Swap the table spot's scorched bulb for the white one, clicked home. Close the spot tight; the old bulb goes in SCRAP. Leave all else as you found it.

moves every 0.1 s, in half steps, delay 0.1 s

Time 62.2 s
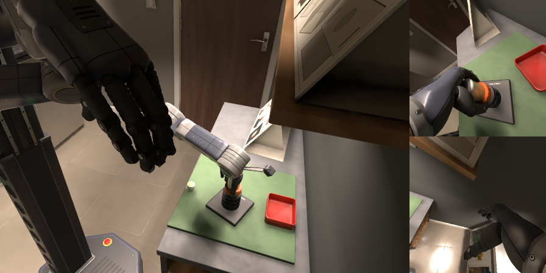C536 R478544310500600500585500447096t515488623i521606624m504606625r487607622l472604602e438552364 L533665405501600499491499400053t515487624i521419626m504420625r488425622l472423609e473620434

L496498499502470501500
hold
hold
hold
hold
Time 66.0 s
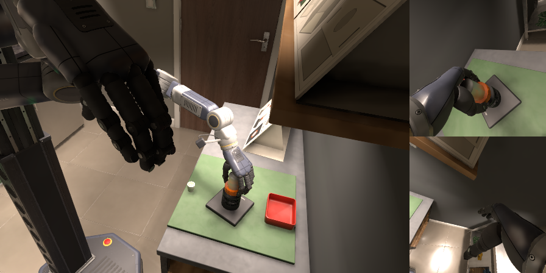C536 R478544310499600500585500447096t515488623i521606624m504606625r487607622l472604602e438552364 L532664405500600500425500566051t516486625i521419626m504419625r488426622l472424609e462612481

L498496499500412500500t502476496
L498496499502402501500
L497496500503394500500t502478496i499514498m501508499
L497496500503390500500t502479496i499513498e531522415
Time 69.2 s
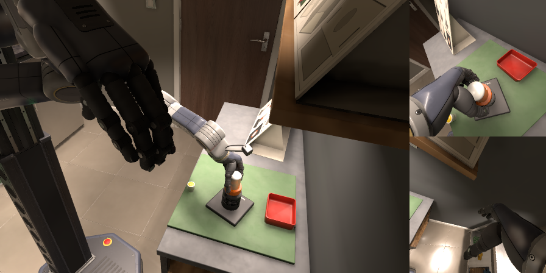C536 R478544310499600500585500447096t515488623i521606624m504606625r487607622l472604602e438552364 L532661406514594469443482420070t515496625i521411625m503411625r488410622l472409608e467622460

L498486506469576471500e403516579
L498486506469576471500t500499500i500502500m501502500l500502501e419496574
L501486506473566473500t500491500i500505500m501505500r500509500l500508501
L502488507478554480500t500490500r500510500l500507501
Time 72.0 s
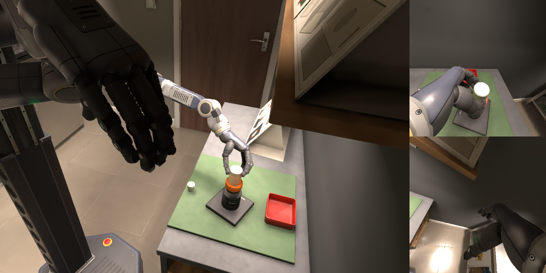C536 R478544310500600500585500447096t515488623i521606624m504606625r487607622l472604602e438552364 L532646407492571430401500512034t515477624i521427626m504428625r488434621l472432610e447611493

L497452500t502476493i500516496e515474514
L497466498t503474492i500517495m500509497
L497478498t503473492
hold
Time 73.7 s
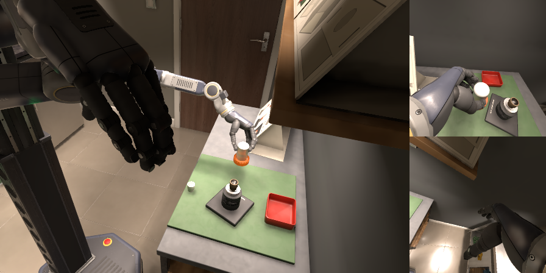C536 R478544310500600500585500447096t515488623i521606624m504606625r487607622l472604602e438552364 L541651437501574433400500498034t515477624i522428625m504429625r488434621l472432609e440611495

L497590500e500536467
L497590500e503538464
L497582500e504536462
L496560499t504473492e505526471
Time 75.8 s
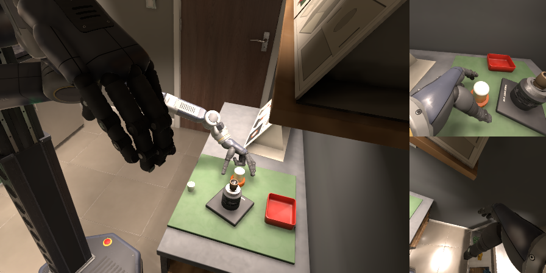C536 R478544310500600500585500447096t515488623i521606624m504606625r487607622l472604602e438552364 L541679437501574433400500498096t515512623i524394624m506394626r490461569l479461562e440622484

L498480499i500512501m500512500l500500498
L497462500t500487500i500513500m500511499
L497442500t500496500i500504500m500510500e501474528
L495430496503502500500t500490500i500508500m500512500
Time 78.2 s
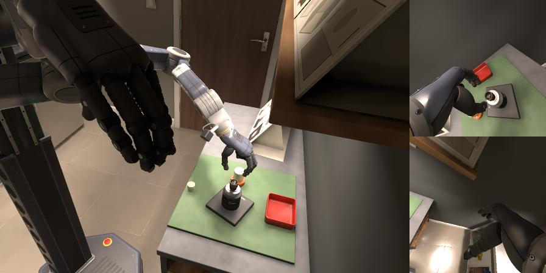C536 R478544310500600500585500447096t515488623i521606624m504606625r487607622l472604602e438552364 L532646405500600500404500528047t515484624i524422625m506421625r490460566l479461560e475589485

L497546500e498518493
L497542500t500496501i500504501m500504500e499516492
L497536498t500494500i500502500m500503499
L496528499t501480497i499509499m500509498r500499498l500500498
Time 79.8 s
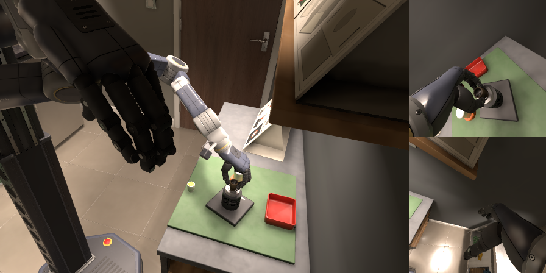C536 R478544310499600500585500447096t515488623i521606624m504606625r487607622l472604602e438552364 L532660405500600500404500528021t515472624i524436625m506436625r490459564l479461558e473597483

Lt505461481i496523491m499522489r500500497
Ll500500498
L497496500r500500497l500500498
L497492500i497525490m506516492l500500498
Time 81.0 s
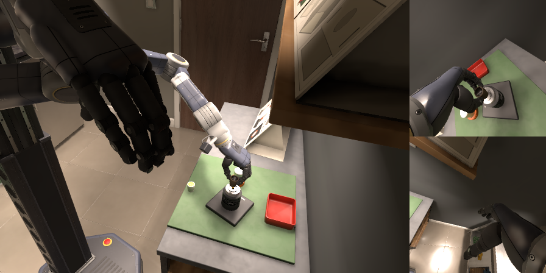C536 R478544310500600500585500447096t515488623i521606624m504606625r487607622l472604602e438552364 L532655405499600500404499529019t514471624i524436625m506438625r490458556l478459551e473595484

Lm500512494
hold
L496498499t501472489m499511495
hold
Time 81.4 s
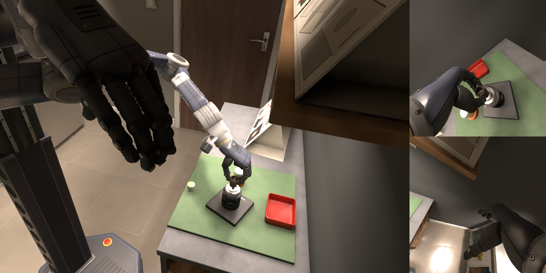C536 R478544310500600500585500447096t515488623i521606624m504606625r487607622l472604602e438552364 L532655405500600500404500529019t518471624i523435626m506439624r490457556l478458551e473595484

L497498500
Lt501471488i498521492m501512494
L497496500t500473490i498518494m501510496
L498486499t500478493i498516495m501508497
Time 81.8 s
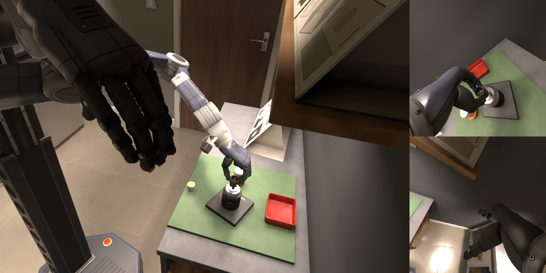C536 R478544310500600500585500447096t515488623i521606624m504606625r487607622l472604602e438552364 L532655405499600500404499529019t517471624i524435626m506439625r490457556l478458551e473594484

L507478498t500481494i497514495m500507497
L533482493499500494500t500484495i497512496m500505498e518486486
L563492491499498492500t500486496i497513496m500504498e527486475
L580502489498498493500t500487497i498512497
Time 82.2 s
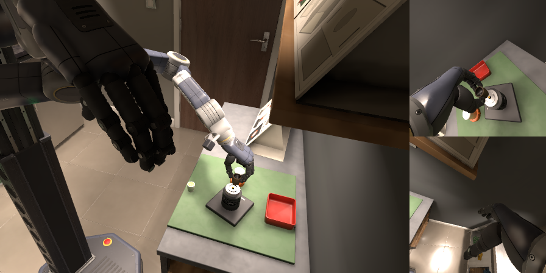C536 R478544310500600500585500447096t515488623i521606624m504606625r487607622l472604602e438552364 L538652404502600500404502528020t515472624i524435625m506439625r490457556l478458551e477592482

L588506488496498492500
L587508487497498490500t501484496
L581514487499498492500t502482495i498512496e529500449
L571528490498500493500e526506447
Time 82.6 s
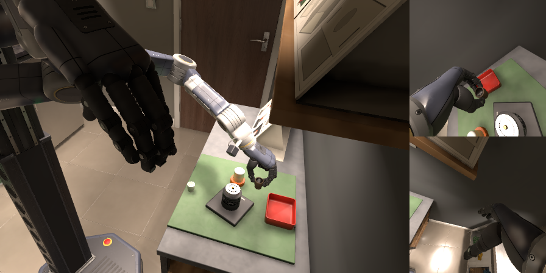C536 R479544310499600500585500447096t515488623i521606624m504606625r487607622l472604602e438552364 L557654402507600498404507527020t514473624i524436626m506439625r490457556l478458551e483592472

L566540491498500493500e520512445
L556554493t502483495
L546558493
L532546495
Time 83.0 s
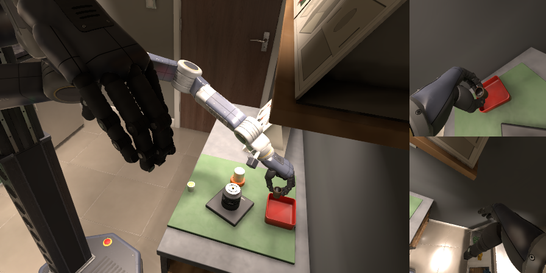C536 R478544310500600500585500447096t515488623i521606624m504606625r487607622l472604602e438552364 L570663400509600497404510527020t514473624i524436626m506439625r490457556l478458551e486594463

L520530498
L508514499
hold
hold
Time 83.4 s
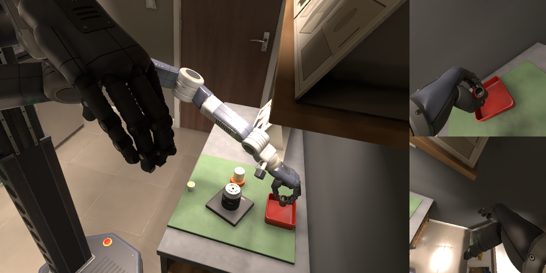C536 R478544310500600500585500447096t515488623i521606624m504606625r487607622l472604602e438552364 L576670399510599497404510527020t514473624i524436626m506439625r490457556l478458551e487597455

hold
Lm501503499
hold
hold
L494496498
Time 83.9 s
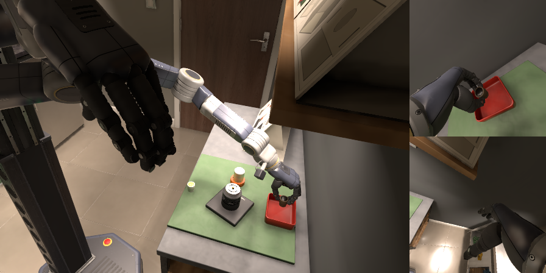C536 R478544310500600500585500447096t515488623i521606624m504606625r487607622l472604602e438552364 L576670399510599497404510527020t514473624i524436626m506438625r490457556l478458551e487597455

hold
hold
hold
L498510499
L498522499
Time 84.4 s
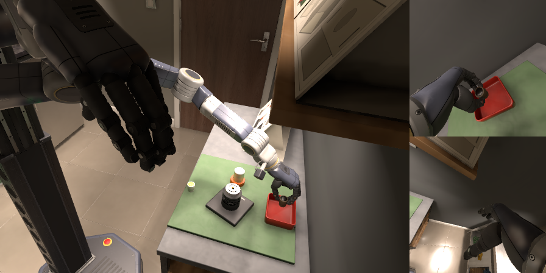C536 R478544310500600500585500447096t515488623i521606624m504606625r487607622l472604602e438552364 L576671399510599497404511527020t514473624i524436626m507438625r490457556l478458551e487597454

L497532498
L497536498
L496534499
L496528499t503484495m500503499
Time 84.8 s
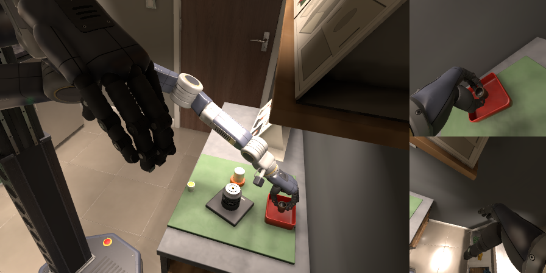C536 R478544310500600500585500447096t515488623i521606624m504606625r487607622l472604602e438552364 L576678398510599497404510527020t514473624i524436626m507438625r490457556l478458551e487600451

L496518499
L496512499t502488497i498510497m500502500
L496504499500498500500t500496499i499503499m500501500
Lt500501500i500499500m500499500
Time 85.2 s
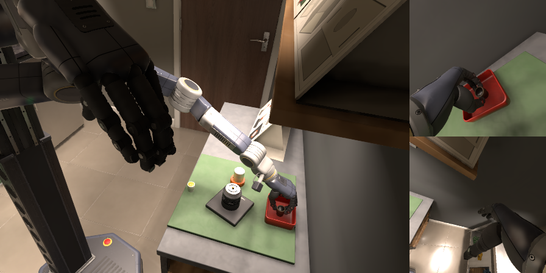C536 R478544310500600500585500447096t515488623i521606624m504606625r487607622l472604602e438552364 L576683398510599497404510526021t515473624i524435626m506438626r490457556l478458551e486603447

Lt500502500i500498500m500498499
Lt500503500i500497500m500497499
L496496502501502498500t500504500i500496500m500496500
Lt500507500i500492499m500490500r500500503l500501504
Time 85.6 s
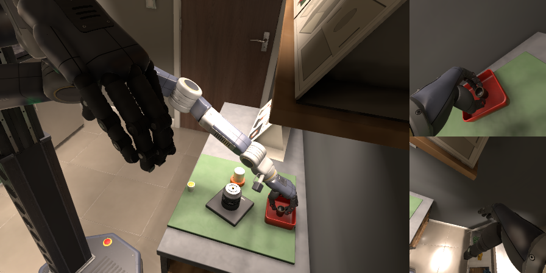C536 R478544310500600500585500447096t515488623i521606624m504606625r487607622l472604602e438552364 L576683398510599497404510526027t515476624i525432626m506435625r490457556l478458551e486602447

Lt500505500r500501504l500501503
L496498499i499496500r500502507l501502506
Lr500501504l500501503
L496494499r500499503l500500503
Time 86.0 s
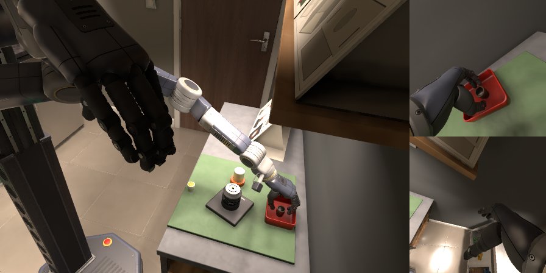C536 R478544310500600500585500447096t515488623i521606624m504606625r487607622l472604602e438552364 L576683399510599497404511527041t514481624i524425625m506426625r490459562l478461557e486603447

L496484499r500500502l500500502
L496470499r500500502l501501502e509482512
L494448501l501500501
L494430501r500501501l501500501
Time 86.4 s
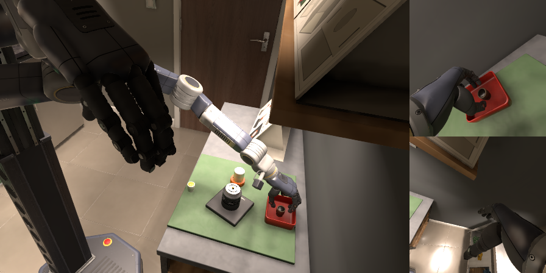C536 R478544310499600500585500447096t515488623i521606624m504606625r487607622l472604602e438552364 L576677399510599497404511527041t514481624i524425626m506426625r490459564l479461559e487599451

L496422499r500501501
L494422498t501504501i500495500m500495501r500501501
L486430502e508466529
L472442506500500503500t500503500m500496500
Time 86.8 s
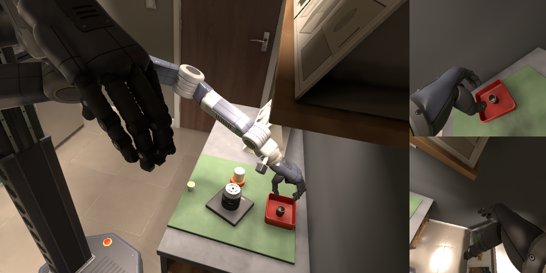C536 R478544310500600500585500447096t515488623i521606624m504606625r487607622l472604602e438552364 L576662399511599497404511526046t515484625i524423626m506423625r490460566l479461559e488595457

L448460515i500499500
L424478522500500503500
L406494526502498504500
L399500528502498504500e462508562
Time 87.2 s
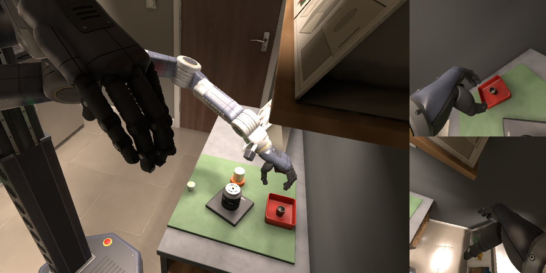C536 R478544310499600500585500447096t515488623i521606624m504606625r487607622l472604602e438552364 L564655402509600498404509526050t515485624i524421626m506420625r490460566l479461559e485591469

L397504528501500506500
L397504528501500506500
L397504528501500506500e449514552
L397504528e449508549
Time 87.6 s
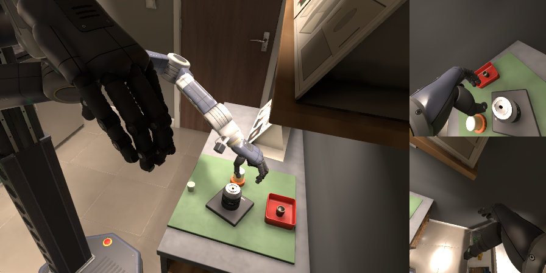C536 R478544310499600500585500447096t515488623i521606624m504606625r487607622l472604602e438552364 L542656409506600498403506525050t515485624i524421626m506420625r490460566l479461559e474594483

L397504528502500504500
L397504528502500507500
L398504529
L398506529502498504500e439504536
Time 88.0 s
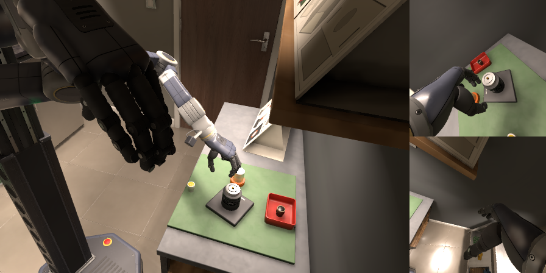C536 R478544310499600500585500447096t515488623i521606624m504606625r487607622l472604602e438552364 L517657416503600499403503525050t515485624i524421626m506420625r490460566l479461559e458598496

L399506528502498504500
L406508526501500506500
L430524518e458498518
L457540509e493488509
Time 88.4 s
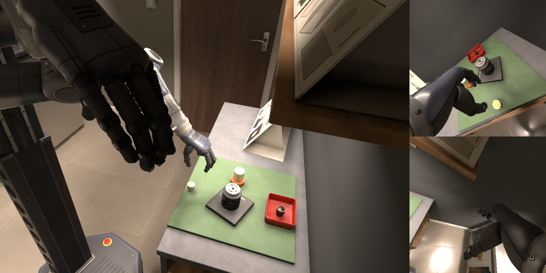C536 R478544310500600500585500447096t515488623i521606624m504606625r487607622l472604602e438552364 L499658421501600500403501524050t515485624i524421626m506420625r490460566l479461559e447598501

L480540502e510492500
L494530501502500501500e515494497
L497516500e512494497
hold
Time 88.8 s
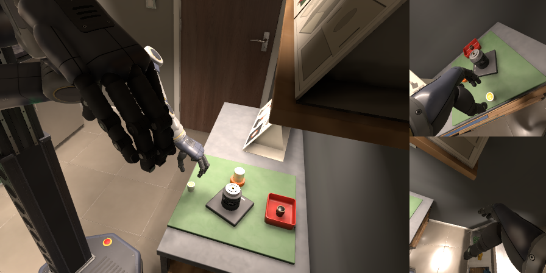C536 R479544310499600500585500447096t515488623i521606624m504606625r487607622l472604602e438552364 L496666422500600500403500524050t515485624i524421626m506420625r490460566l479461559e447596502

hold
hold
hold
hold
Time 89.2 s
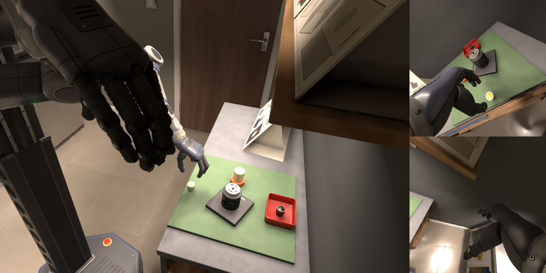C536 R478544310500600500585500447096t515488623i521606624m504606625r487607622l472604602e438552364 L496666422500600500403500524050t515485624i524421626m506420625r490460566l479461559e447596502

L500500500
L500500500
hold
hold
L497506500
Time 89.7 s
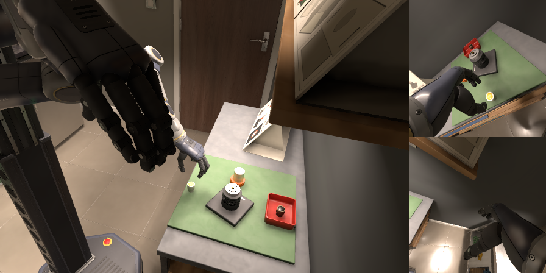C536 R478544310500600500585500447096t515488623i521606624m504606625r487607622l472604602e438552364 L496666422500600500403500524050t515485624i524421626m506420625r490460566l479461559e447596502

L497516500
L497530500
L496540499
L496544499
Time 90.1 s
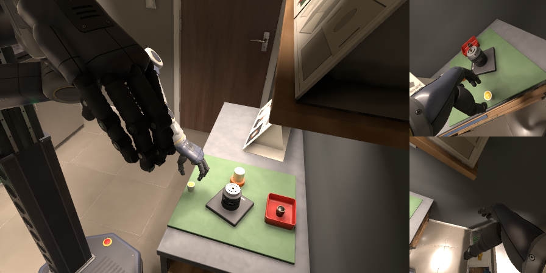C536 R478544310500600500585500447096t515488623i521606624m504606625r487607622l472604602e438552364 L496673423500600500403500524050t515485624i524421626m506420625r490460566l479461559e445599501

L496544499t500496500i500504500m500504500e506512492
L498538499t500495500i500505500m500505500
L498528499i500505500m500505500
L497518500t500496500i500502500m500501500
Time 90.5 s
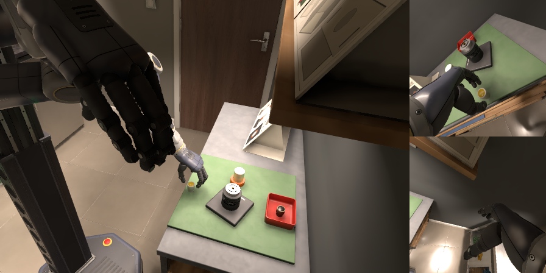C536 R478544310500600500585500447096t515488623i521606624m504606625r487607622l472604602e438552364 L496681422500600500403500524042t515482624i524425626m506424625r490460566l479461559e446602500

L497510500t500498500i500503500m500503500
L497504500t500496500i500505500m500505500
Lt500496500i500505500
Lt500496500i500506500m500505500
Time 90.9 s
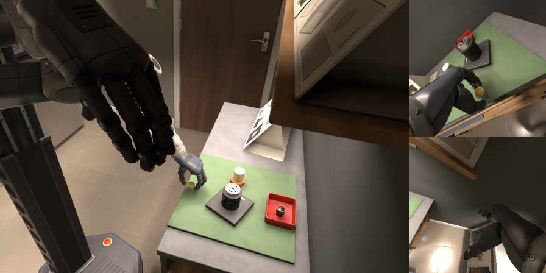C536 R478544310500600500585500447096t515488623i521606624m504606625r487607622l472604602e438552364 L496683423500600500403500524032t515477624i524430626m506430625r490460566l479461559e445603499

L498498499500502500500t500496500i500506500m500505500
Lt500496500i500506500m500505500
L498498499500498500500t500495500i500506500m500505500
Lt500501500i500501500m500505500
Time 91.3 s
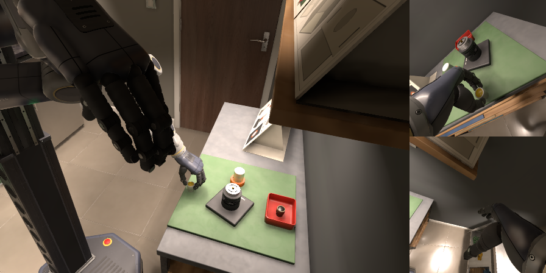C536 R478544310500600500585500447096t515488623i521606624m504606625r487607622l472604602e438552364 L496683423500600500403500525024t515475625i524436626m506435625r490460566l479461559e445603499

Lt500498499i500503499m500501500
Lt501490498i499505499m500502499r500500499l500500499
Lt502483496i499508498m500504498r500500497l500500497
L497498500t502480495i498510497m500507497
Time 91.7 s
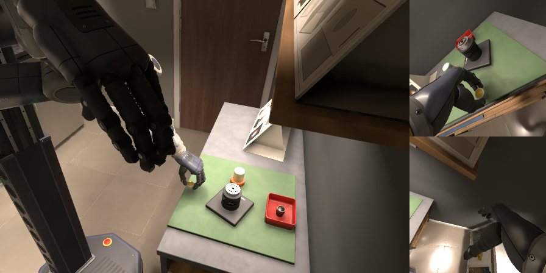C536 R478544310500600500585500447096t515488623i521606624m504606625r487607622l472604602e438552364 L496683423500600500403500524022t515474624i524437626m506436625r490460564l479461558e445603499

L497486500r500500497l501500497
L497470500i498511497m499508497r500500497
L496450499l501499498
L497432498r500500497l500499498
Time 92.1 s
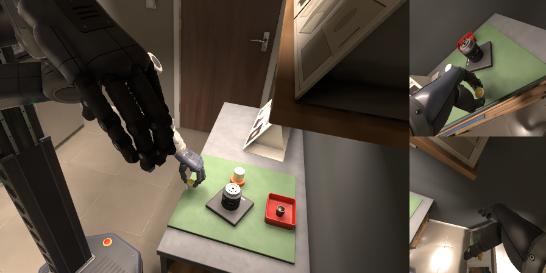C536 R478544310499600500585500447096t515488623i521606624m504606625r487607622l472604602e438552364 L496679423500600500403500524021t515473624i524437626m506437625r490460561l479461555e446602500

L504426495e521462512
L511430493r500499497l500500498e531460506
L528438487e541466496
L546446477500502500500l500499498e552470485
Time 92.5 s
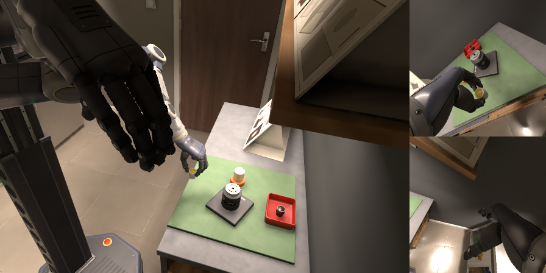C536 R478544310500600500585500447096t515488623i521606624m504606625r487607622l472604602e438552364 L499662421500600500403500524021t514473624i524437626m506437625r490459558l479460553e452592502

L562454467500504500500e564472477
L571460462500504500500i498511496r499499499e567474469
L574464461498504499500e563474465
L571468464498504499500
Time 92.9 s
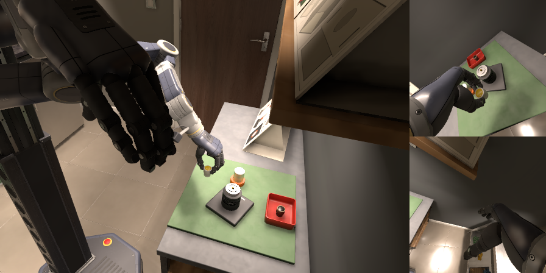C536 R478544310500600500585500447096t515488623i521606624m504606625r487607622l472604602e438552364 L512654415499600500404499527021t514473625i524437626m506437625r490459557l478459551e463588497

L560480468r500498499l500499499
L551494474
L544504476
L539508480501502498500e528500471
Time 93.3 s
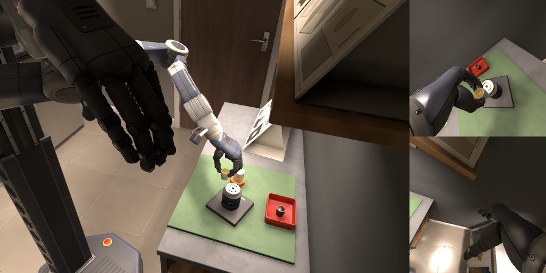C536 R478544310500600500585500447096t515488623i521606624m504606625r487607622l472604602e438552364 L526651408499600500404500528021t514473625i524437626m506437625r490457556l478458551e473585490

L530508485e521500476
L519504489e514502483
L507500495e506500492
hold
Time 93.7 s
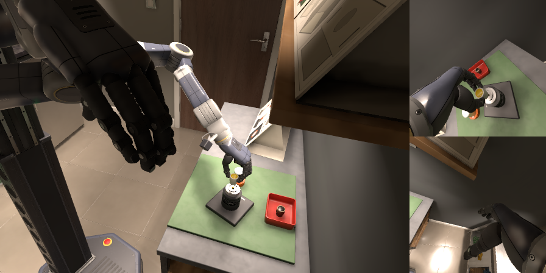C536 R478544310500600500585500447096t515488623i521606624m504606625r487607622l472604602e438552364 L532653405500600500404500529021t514473625i523437626m506437625r490457556l478458551e477585484

L497498500
hold
hold
L497504498498500499500
L497508498
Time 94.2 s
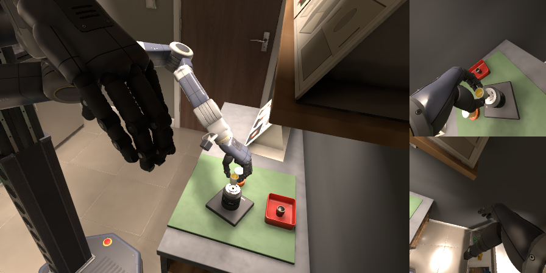C536 R478544310500600500585500447096t515488623i521606624m504606625r487607622l472604602e438552364 L532653405500600500404500529021t514473625i523437626m506437625r490457556l478458551e477585484

L498514499
L498518499
L497518498
L497514498
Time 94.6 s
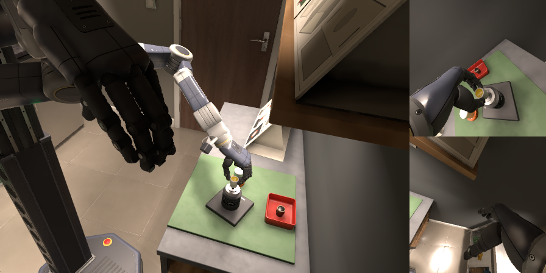C536 R478544310500600500585500447096t515488623i521606624m504606625r487607622l472604602e438552364 L533657405500600500404500529021t514473625i523437626m506437625r490457556l478458551e477588484

L498508499
L497504500
L496502499
hold
